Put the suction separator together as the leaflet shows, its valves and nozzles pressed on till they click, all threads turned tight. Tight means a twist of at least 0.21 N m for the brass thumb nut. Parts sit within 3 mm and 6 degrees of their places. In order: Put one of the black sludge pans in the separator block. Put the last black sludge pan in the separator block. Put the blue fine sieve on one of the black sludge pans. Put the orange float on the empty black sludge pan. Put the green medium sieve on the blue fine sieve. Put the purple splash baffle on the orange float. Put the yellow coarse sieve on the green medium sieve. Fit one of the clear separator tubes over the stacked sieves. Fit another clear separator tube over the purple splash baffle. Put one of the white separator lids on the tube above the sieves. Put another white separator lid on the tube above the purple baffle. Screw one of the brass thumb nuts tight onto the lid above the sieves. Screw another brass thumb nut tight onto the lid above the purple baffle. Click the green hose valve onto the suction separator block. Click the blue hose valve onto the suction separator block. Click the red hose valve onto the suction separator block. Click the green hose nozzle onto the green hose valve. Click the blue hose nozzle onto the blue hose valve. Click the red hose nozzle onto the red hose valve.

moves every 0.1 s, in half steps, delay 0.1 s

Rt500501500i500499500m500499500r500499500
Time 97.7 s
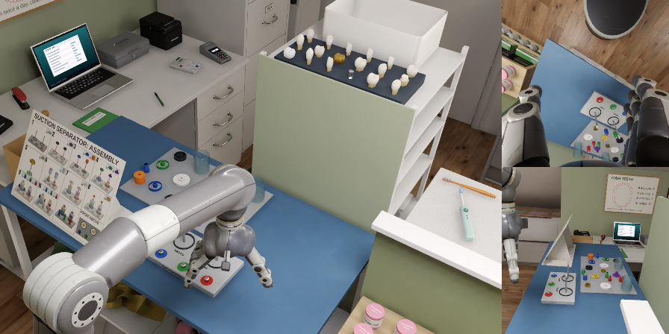C539 R500756462500600500401500512152t500408676i530590678m500590678r470590678e438677386

R488510501500502500500t500509500i500491500m500491500r500491500
R467526501500506500500t500512500i500488500m500488500r500488500
R445544499500508500500t500511499i500489499m500489499r500489499
R429560501500510500500t500508499i500490499m500490499r500490499
R424570500500512500500t500507500i500489500m500489500r500489500
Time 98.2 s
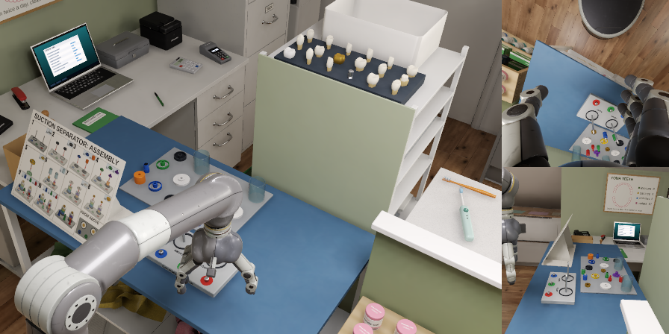C539 R492763462500600500401500516134t500420676i530577678m500577678r470577678e436676384

R427574501500512500500t500506500i500488500m500488500r500488500
R443566500500510500500t500507500i500488500m500488500r500488500
R463552500t500507500i500488500m500488500r500488500
R484532499502502502500t500508499i500488500m500488500r500488500
R494514499t500509499i500488500m500488500r500488500
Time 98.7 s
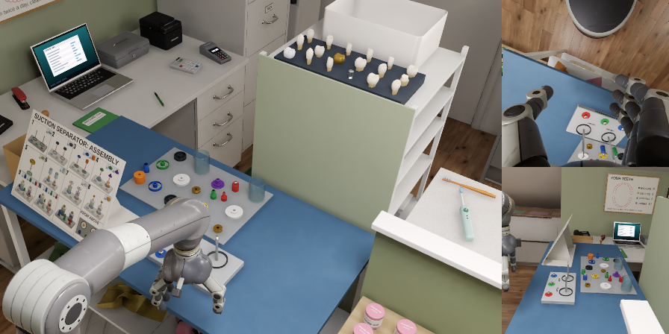C539 R476781462500600500403500525104t500430676i530557678m500557678r470557678e432676382

R500502498500500500500t500510499i500488500m500488500r500488500
Rt500510500i500488500m500488500r500488500
Rt500511500i500488500m500488500r500488500
Rt500511500i500488500m500488500r500488500
Rt500511500i500488500m500488500r500488500
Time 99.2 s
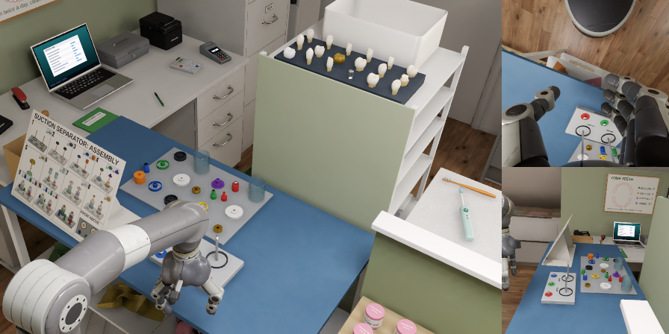C539 R476781462500600500403500525072t500445676i530540678m500540678r470540678e432676382

Rt500512500i500488500m500488500r500488500
Rt500512500i500495500m500495500r500495500
Rt500512500i500495500m500495500r500495500
Rt500512500
R500498500t500512500
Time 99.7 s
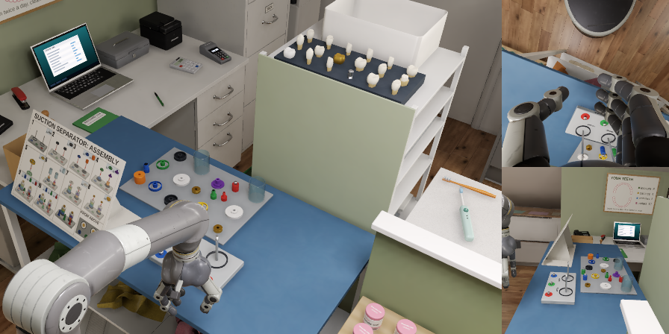C539 R476781462500600500403500525044t500461676i530528678m500528678r470528678e432676382

R500490500t500503500i500498500m500498500r500498500e500490500
R500478500t500510497i500493498m500493498r500493498e500478500
R500468500t500501500i500499500m500499500r500499500e500466500
R500458500t500509498i500497499m500497499r500497499e500460500
R500450500t500501501i500504501m500504501r500504501e500458498
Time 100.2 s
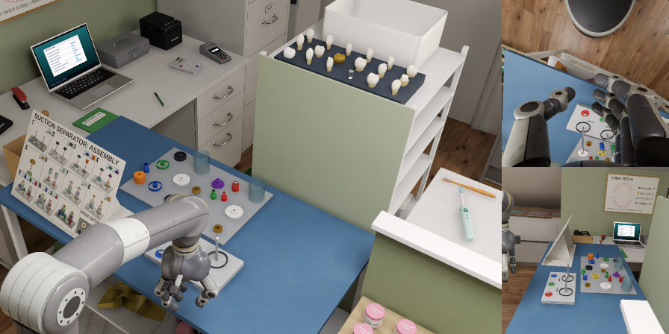C539 R476775462500600500403500525032t500469675i530524677m500524677r470524677e432672382

R500452500e500458498
R500454500i500503501m500503501r500503501e500458500
R500458500e500458500
R500460500e500460500
R500462500e500460502
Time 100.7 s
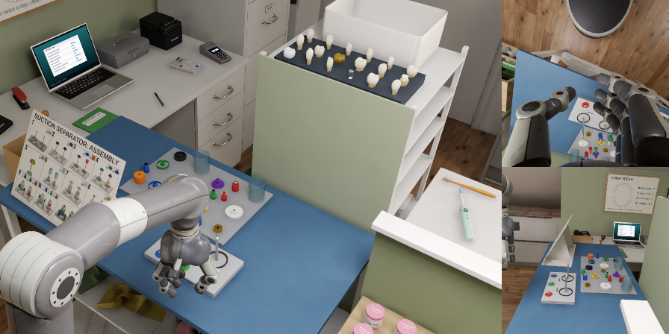C539 R476763462500600500403500525034t500471676i530527678m500527678r470527678e432660381

R500460500e500460500
R500460500e500460500
R500460500e500460500
R500460500e500460500
R500460500e500460500
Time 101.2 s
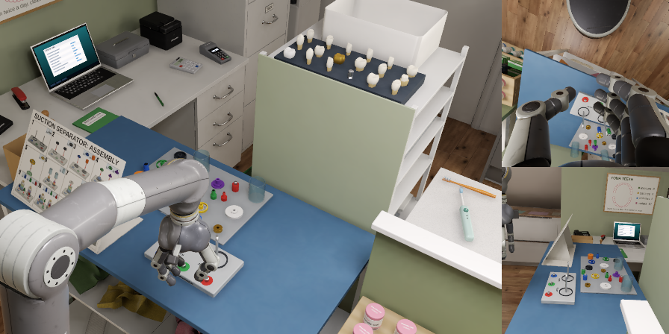C539 R476750462500600500403500525034t500470676i530527678m500527678r470527678e432647381

R500462500e500460500
R500460500e500460500
R500460500e500460500
R500460500e500460500
R500462500e500460500
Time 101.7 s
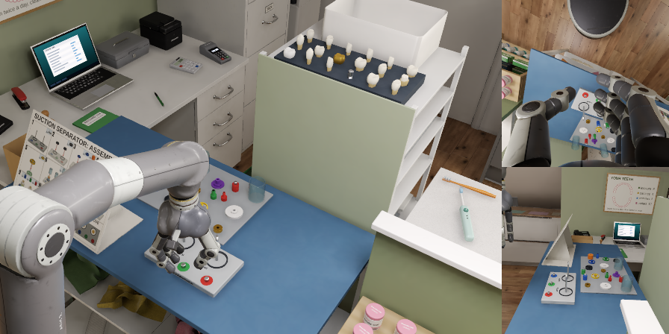C539 R476739462500600500403500525034t500470676i530527678m500527678r470527678e432636381

R500464500e500460502
R500472500e501460504
R500482500e501472504
hold
hold
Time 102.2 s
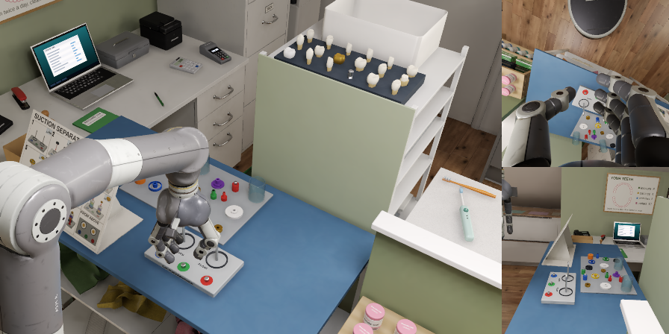C539 R476733462500600500403500525034t500470676i530527678m500527678r470527678e432627382

hold
hold
hold
hold
B502500505
B506500512
